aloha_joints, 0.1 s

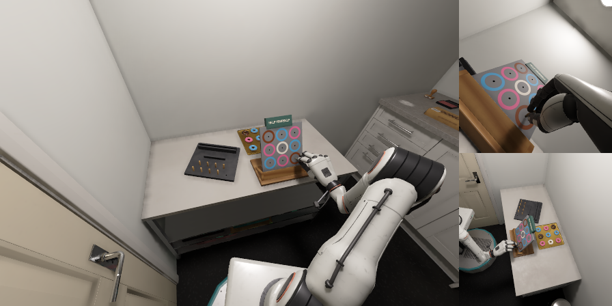R joints 37 52 107 -32 -107 40, 698 -140 119, 82 31 -49, 35 41 84, 0, tips 21 56 176, 34 75 178, 9 76 178, -14 58 86, -31 57 77. Torso joints 529. Base. Head 8 45. Camera 23 166 799, 71 10 -70, 13 -99 0
[0.642, 0.900, 1.867, -0.556, -1.864, 0.705, 0.00, 0.021, 0.056, 0.176, 0.034, 0.075, 0.178, 0.009, 0.076, 0.178, -0.014, 0.058, 0.086, -0.031, 0.057, 0.077, 0.529, 0.000, 0.000, 0.000, 0.135, 0.777]

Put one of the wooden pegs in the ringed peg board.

[0.637, 0.905, 1.860, -0.553, -1.860, 0.705, 0.00, 0.022, 0.059, 0.175, 0.033, 0.073, 0.177, 0.009, 0.075, 0.176, -0.014, 0.058, 0.086, -0.030, 0.057, 0.077, 0.529, 0.000, 0.000, 0.000, 0.135, 0.777]
